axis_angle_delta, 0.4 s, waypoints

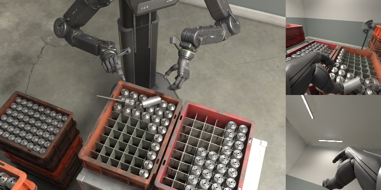R 433 -291 336, 98 3 -19, 19 -26 95, 32, tips 12 9 105, 12 70 105, 5 37 62, -8 34 56, -18 33 50. L 452 -102 223, -6 -68 -73, -100 9 1, 46, tips 13 -10 105, 20 -69 105, 5 -69 105, -8 -34 55, -18 -33 51. Camera 1101 -490 1192, -53 23 -82, 39 92 0

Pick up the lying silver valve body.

right position: 1.9 6.8 -2.9; rotation: -0.74 0.45 0.50 28.7; gripper: 3.2; thumb: 0.0 0.0 0.0; index: 0.0 0.0 0.0; middle: 0.0 0.0 -0.1; little: 0.0 0.0 0.0
left position: -0.8 -4.8 -7.2; rotation: 0.96 0.25 0.11 13.7; gripper: 4.6; thumb: 0.0 0.0 0.0; index: 0.0 0.0 0.0; middle: 0.0 -0.1 0.0; ring: 0.0 0.0 0.0; little: 0.0 -0.1 0.0
